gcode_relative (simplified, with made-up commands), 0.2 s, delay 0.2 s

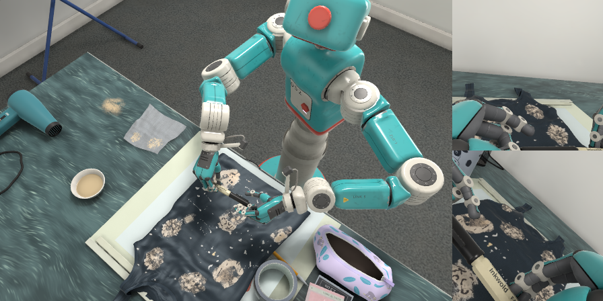R 452 115 95, -5 32 -95, 89 44 10, 7, tips 13 20 83, 17 37 83, 6 36 83, -6 28 37, -14 28 34. L 423 187 107, 41 -82 -41, -91 -41 -8, 23, tips 10 -8 82, 10 -53 83, 4 -29 49, -6 -27 44, -14 -26 40. Camera 619 425 804, -29 -45 -84, -84 54 0

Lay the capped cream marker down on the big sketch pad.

T1 G91 G1 X0.0 Y0.0 Z0.0 A0.0 B0.0 C0.0 S0.0
T2 G91 G1 X0.0 Y0.0 Z0.0 A0.0 B0.0 C0.0 S11.2
T2 M100 (thumb) 0.1 -4.6 -0.5
T2 M100 (index) 0.0 4.9 -0.5
T2 M100 (ring) 0.0 0.0 -1.1
